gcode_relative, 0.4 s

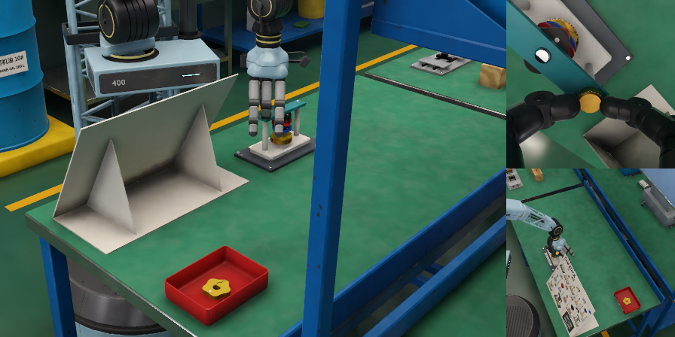R 485 252 977, 2 -2 -100, 94 -34 2, 18, tips 0 -22 157, 30 100 174, 0 19 159, -30 100 174. Base. Camera 1905 -309 1640, -83 31 -47, 34 94 2

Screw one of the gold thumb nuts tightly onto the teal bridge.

G91 G1 X-1.6 Y-0.2 Z0.2 A0.3 B0.0 C-23.6 S2.9
M100 (index) 0.0 -2.7 1.3
M100 (ring) 0.0 -1.1 0.2
